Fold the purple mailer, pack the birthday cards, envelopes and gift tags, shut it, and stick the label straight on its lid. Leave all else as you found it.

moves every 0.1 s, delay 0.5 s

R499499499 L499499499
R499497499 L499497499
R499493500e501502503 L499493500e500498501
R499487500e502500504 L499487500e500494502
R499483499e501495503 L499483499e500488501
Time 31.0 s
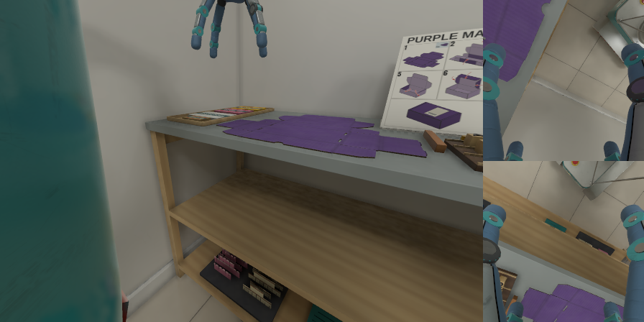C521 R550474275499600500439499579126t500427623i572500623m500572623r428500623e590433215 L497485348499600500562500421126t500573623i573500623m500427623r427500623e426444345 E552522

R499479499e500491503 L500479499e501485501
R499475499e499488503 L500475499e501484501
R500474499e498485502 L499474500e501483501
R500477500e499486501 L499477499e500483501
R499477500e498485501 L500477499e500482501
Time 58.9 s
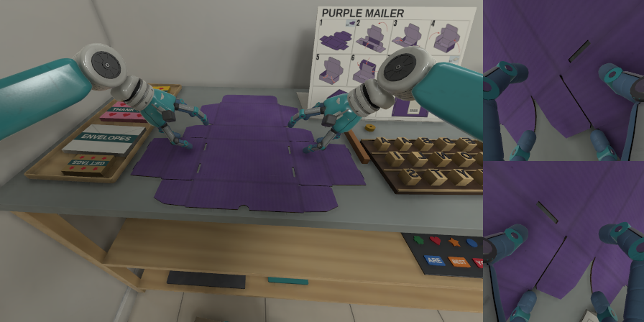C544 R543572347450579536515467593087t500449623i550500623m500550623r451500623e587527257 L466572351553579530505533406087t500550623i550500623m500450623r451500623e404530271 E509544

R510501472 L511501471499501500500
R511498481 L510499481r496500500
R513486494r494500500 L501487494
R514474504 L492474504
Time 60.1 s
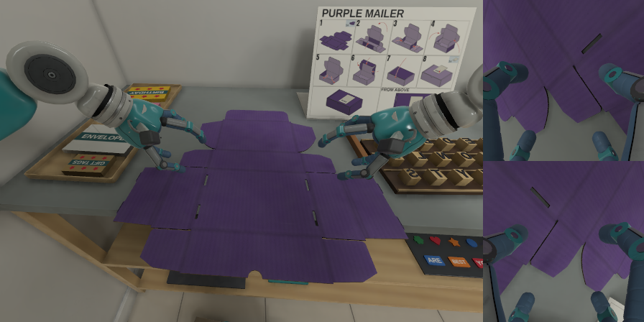C544 R552565321450579535515468594087t500449623i550500623m500550623r448500623e601535235 L469564325553580529504532405087t500550623i550500623m500450623r447500624e396535256 E509544

R500474499e504476501 L500474499e497476501
R500473499e504475501 L500473499e497476501
R500475499e503476501 L500475499e498477501
R500478499e503477501 L500477499e498478500
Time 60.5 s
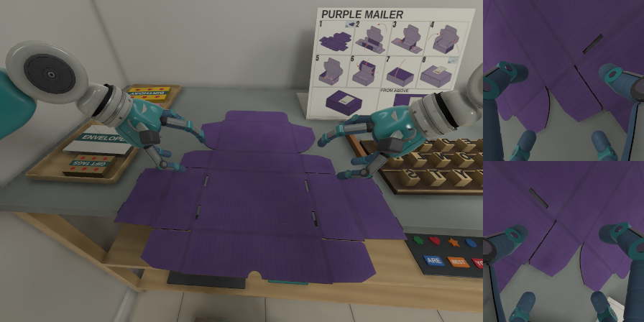C544 R551564321450579535515468594087t500449623i550500623m500550623r449500623e602535236 L469564326553580529504532405087t500550623i550500623m500450623r448500624e395535256 E509544

R499479500e502478500 L500479500e498479500
R500483500e501479500 L500483500e499479499
R500491499e501485499 L500491500e499486498
L499497499e499495498
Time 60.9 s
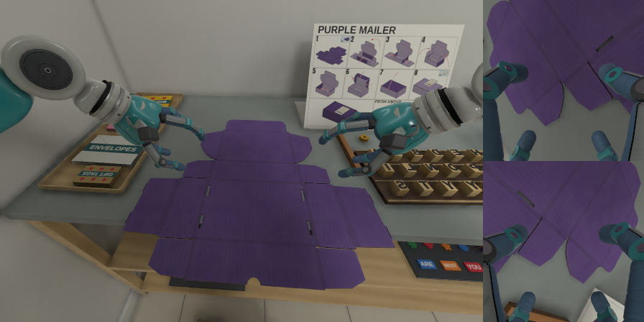C544 R552563321450579535515468593087t500449623i550500623m500550623r449500623e604534236 L469563326553580529504532405087t500550623i550500623m500450623r448500624e395535257 E509544

Le499500499
hold
hold
E500501
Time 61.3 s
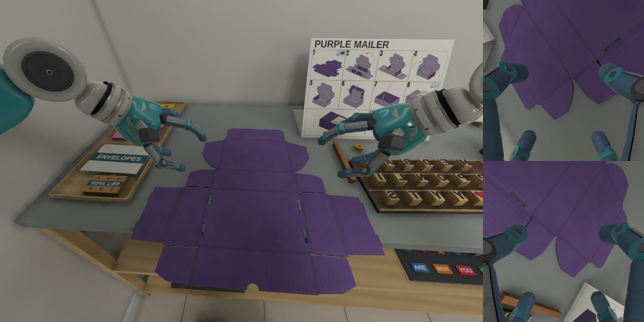C544 R552564322450579535515468593087t500449623i550500623m500550623r449500623e604533237 L469564326553580529504532405087t500550623i550500623m500450623r448500624e394534257 E509544

E494512
E484532
E475547
E475546
hold
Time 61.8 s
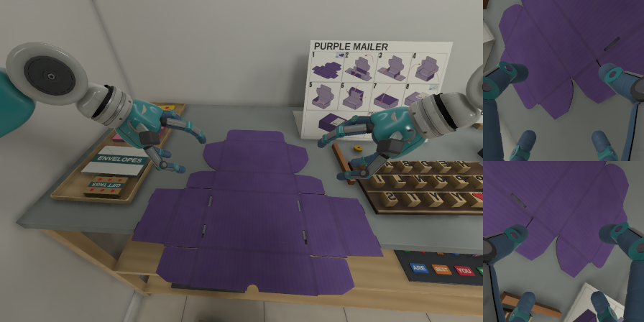C544 R552565321450579535515468594087t500449623i550500623m500550623r449500623e605532236 L469565326553580529504532405087t500550623i550500623m500450623r448500624e394533257 E509544

hold
hold
hold
hold
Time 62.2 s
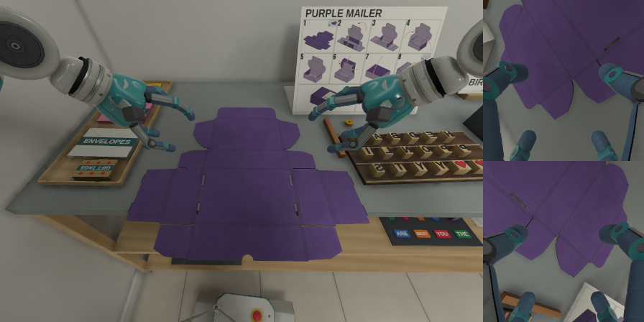C551 R545562326448579532508468594087t500449623i550500623m500550623r449500623e604530245 L462562325551580533510532406087t500550623i550500623m500450623r448500624e392531251 E505551

hold
hold
R500502480496506497500t500492500i508500500m500508500r493500500 L509505499496493503500t500508500i508500500m500492500r493500500
R501505460492512494500t500484500i516500500m500517500r484500500 L518511498491487506500t500517500i517500500m500483500r485500500
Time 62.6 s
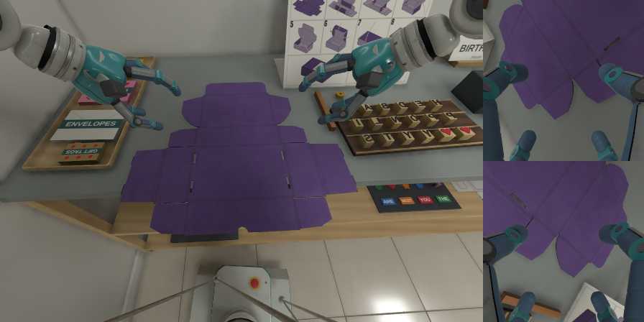C555 R541561329447579529504468595087t500449623i550500623m500550623r449500623e603528251 L458560324549580535514532406087t500550623i550500623m500450623r448500624e391529247 E503556

R501506450491514492500t500482500i521500500m500521500r480500500 L524511497488484507500t500519500i521500500m500479500r480500499
R500506451491513492500t500487500i515500500 L525509497488484507500
R497508452490513492500t500493500 L525508499488484507500t500507499
R496508453490514493500t500496500 L525507499489485508500r498500500
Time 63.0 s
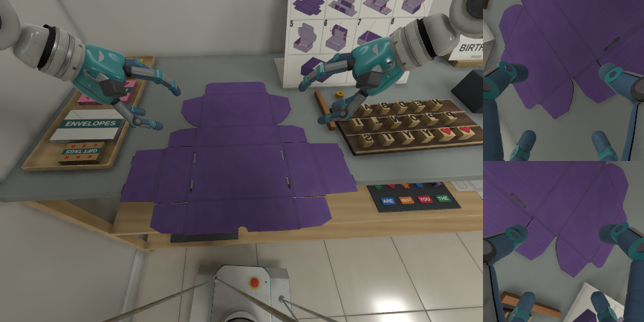C555 R541561328447580530505468595088t500449623i551500623m500551623r449500623e603528251 L458561324548580535515532406088t500551623i551500623m500449623r448500624e391529247 E503556

R497508453490514493500t500499500 L526506499489485508500t500501500
R496508452490513492500 L526505499488484507500
R495508452491513492500 L526505499488484507500
R495509453491514492500 L526504500488485508500
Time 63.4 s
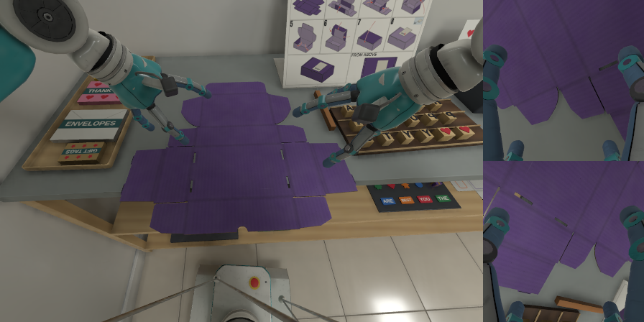C555 R541564308463589527521480596126t500429624i572500623m500572623r428500623e604533239 L468566323532590530534518408126t500571623i572500623m500428623r428500623e404533253 E503556

R495509453490514493500 L526504500489485507500
R494509453490513493500 L525504500489485507500
R494509453490513492500 L520503500491488506500
R494508455491513492500 L515501500494491504500
